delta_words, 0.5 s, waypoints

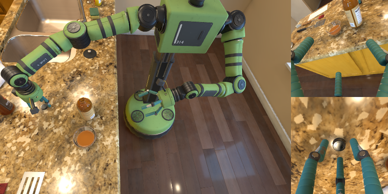R -418 747 359, 1 100 0, -51 0 -86, 49. L 67 634 324, -91 31 -27, -29 0 96, 102. Camera 1704, 11 85 51, 99 -13 0

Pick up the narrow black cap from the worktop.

R down 14 tipaway 0 L right 0
